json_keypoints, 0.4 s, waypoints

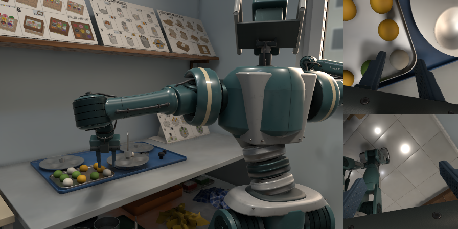R 269 -382 270, 0 0 -100, 0 -100 0, 110. L 328 489 59, 26 -3 -96, -11 -99 1, 44. Base. Camera -722 510 419, 95 -26 -15, -26 -97 2
{"right": {"points": [269.5, -381.9, 390.4, 269.4, -316.9, 270.4, 269.4, -446.9, 270.4]}, "left": {"points": [296.0, 493.4, 174.9, 324.2, 457.5, 59.4, 331.2, 521.2, 59.1]}, "base": [0.0, 0.0, 0.000]}

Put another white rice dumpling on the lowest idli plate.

{"right": {"points": [269.5, -382.0, 390.5, 269.4, -317.0, 270.5, 269.4, -447.0, 270.5]}, "left": {"points": [295.9, 493.1, 146.5, 323.7, 457.4, 30.9, 330.8, 521.0, 30.7]}}
